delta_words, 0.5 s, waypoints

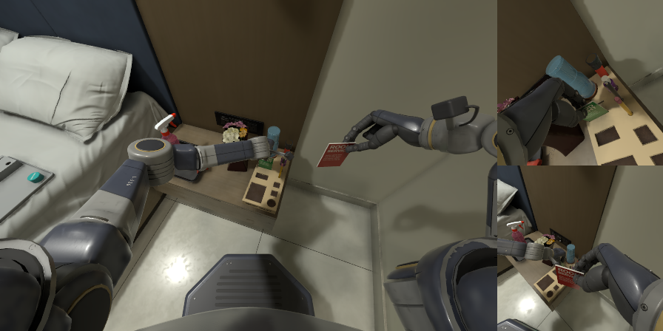R 245 329 294, -51 86 5, -3 -7 100, 0, tips 15 39 124, 24 52 125, 6 52 125, -10 43 56, -22 42 51. L 78 635 497, -1 100 8, -30 7 -95, 0, tips 15 -38 124, 24 -51 125, 6 -52 125, -11 -43 56, -22 -42 51. Base. Head 0 54. Camera 754, 0 81 58, 100 0 0

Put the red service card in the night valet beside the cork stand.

R right 0 tipaway 0 open 1t502513495i498493497m500493497r500500500l500500500 L left 1 down 20 tipaway 0 open 1t503486495i498508497m499507496r501501500l501501501 B500500500
